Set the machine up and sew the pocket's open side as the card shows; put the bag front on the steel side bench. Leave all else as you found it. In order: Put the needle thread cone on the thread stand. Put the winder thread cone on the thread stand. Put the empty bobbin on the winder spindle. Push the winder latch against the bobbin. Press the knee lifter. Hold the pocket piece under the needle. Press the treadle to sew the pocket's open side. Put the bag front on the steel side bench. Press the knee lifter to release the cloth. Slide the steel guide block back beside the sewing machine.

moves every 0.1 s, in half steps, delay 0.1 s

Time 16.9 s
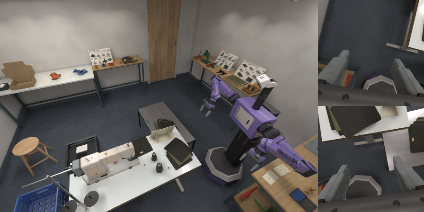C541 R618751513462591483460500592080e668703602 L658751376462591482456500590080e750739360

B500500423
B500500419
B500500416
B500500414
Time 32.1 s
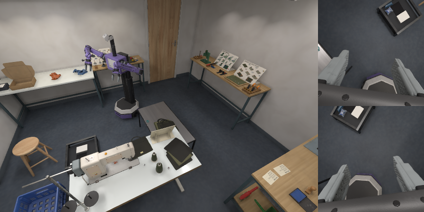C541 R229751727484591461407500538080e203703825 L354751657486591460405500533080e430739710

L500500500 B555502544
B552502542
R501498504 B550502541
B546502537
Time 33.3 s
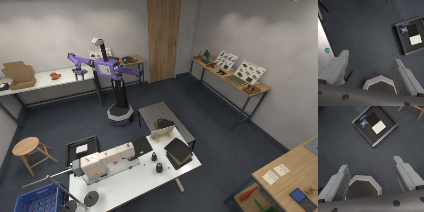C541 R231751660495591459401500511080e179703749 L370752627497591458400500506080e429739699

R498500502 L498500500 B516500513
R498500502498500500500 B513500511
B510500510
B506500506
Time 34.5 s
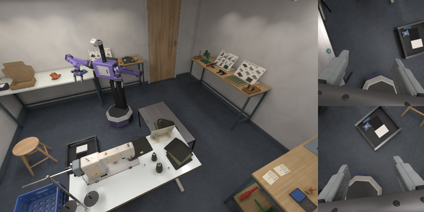C541 R232751650497591458400500507080e177703735 L373752622499591458400500502080e429739696

hold
B503500504
B511500515
B523501532
L501504496 B535501547
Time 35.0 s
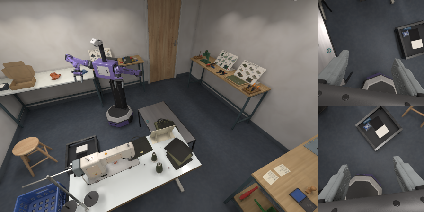C541 R234751647498590457400500505080e177703726 L375751623500590457400500499080e430739698

R502504489 L503506491 B545502558
B552503567
R503502495 L504502497 B556504576
L504500501 B556504576
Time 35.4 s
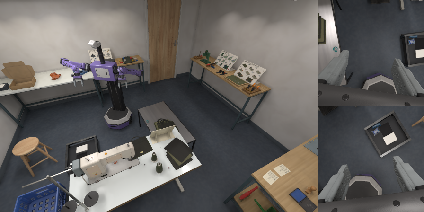C541 R249751617506591458401500488080e180703684 L393751618508590458402500482080e434739702

B554503573
B550503567
B543502559
L498498502 B534502547
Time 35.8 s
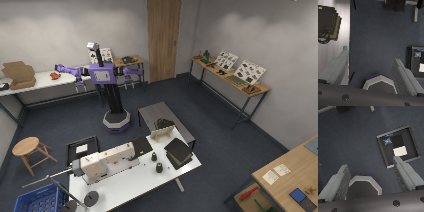C541 R273752588514591460405500468080e191703641 L414752617516591461407500463080e437739708

B522501530
R497496507 L497496505 B511500514
R493496507 L494496503 B506500504
B509500505
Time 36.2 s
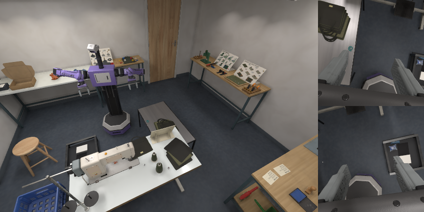C541 R284752578516591461408500461080e195703629 L421752617518591462410500456080e437739709

B518500510
L503504493 B527501514
B536501516
B543501518
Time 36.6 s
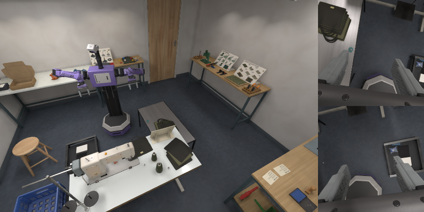C541 R286751573518590461409500459080e198703621 L423751615520590462411500454080e438739706

B550501519
R500500500 B556501524
L500500500 B562502526
B567502530
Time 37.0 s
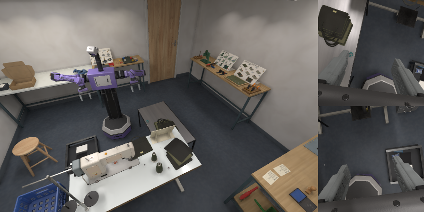C541 R300751550520590462412500453080e210703589 L434751601522590463414500448080e443739692

B571502531
B574502532
B576502534
B577503535
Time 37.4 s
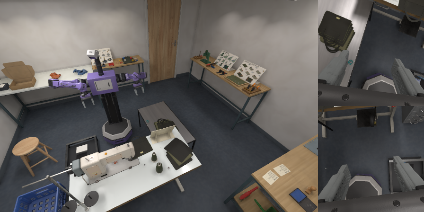C541 R320751523523591464416500446080e227703552 L449751586525590466419500441080e450739676

B578503535
B578503534
B577502532
B574502532
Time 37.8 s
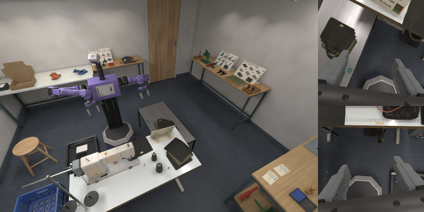C541 R345751495527591467422500438080e249703516 L467751570528591468425500433080e459739661

B571502532
B567502531
B563502528
B557502525
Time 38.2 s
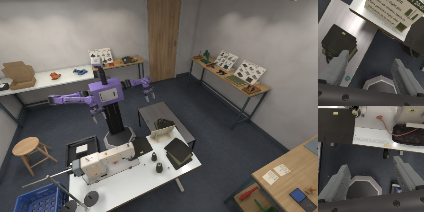C541 R369751472529591469427500431080e271703485 L484752558531591471431500427080e468739648

B551501522
B543501518
R494498503 L496498503 B536501515
B528501513
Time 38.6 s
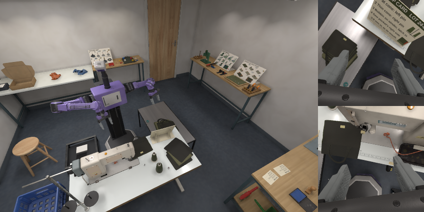C541 R387752457531591471432500427080e288703466 L497752550532591473436500423080e474739640

B521501508
R498498502 B512501504
B507500504
B512501511
